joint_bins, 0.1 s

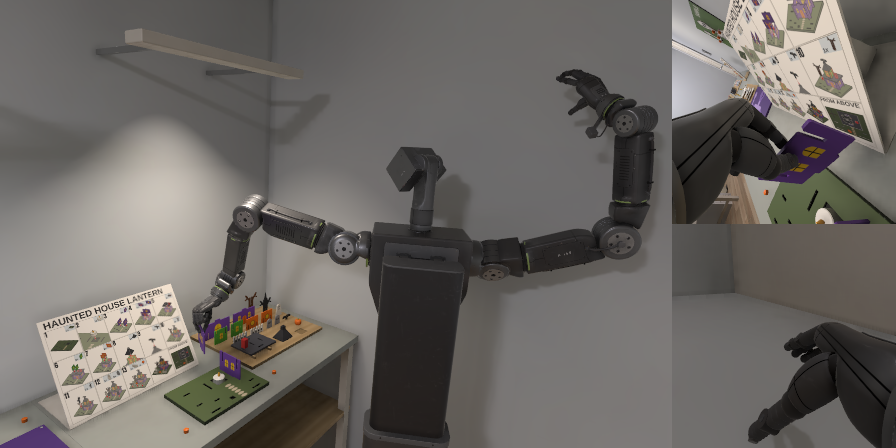R joints 38 109 59 85 128 -60 -17, 128 -360 960, 96 28 -6, -8 45 89, 81, tips 13 -10 103, 18 89 104, 3 90 105, -11 90 102, -24 88 86. L joints -10 110 -60 92 81 -58 129, 106 678 153, -27 -9 -96, 62 -78 -10, 0, tips 13 -34 104, 14 -47 105, 6 -37 56, -8 -34 50, -18 -34 45. Torso joints 854. Base. Camera -1123 108 818, 97 11 -21, 12 -99 6

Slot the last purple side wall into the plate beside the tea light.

128 128 128 128 128 128 128 255 128 128 128 128 128 128 128 128 128 128 128 128 128 128 128 128 126 121 129 135 130 136 0 128 128 128 128 128 128 128 128 128 128 128 128 128 128 128 128 128 128 128
